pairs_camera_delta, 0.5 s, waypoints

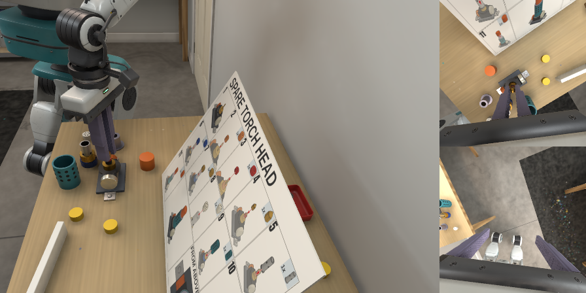R -689 -262 679, -6 77 63, -95 -25 21, 128. L -241 11 701, -6 78 63, -27 59 -76, 15. Base. Camera 547, 6 -77 -63

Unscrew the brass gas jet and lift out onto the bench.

R: position x=+0 y=+0 z=+0 | L: position x=+0 y=-1 z=-1 rotation rx=+3.6 ry=-43.5 rz=-35.2 grip=-15 | base forward=+0 left=+0 turn_left=+0.0
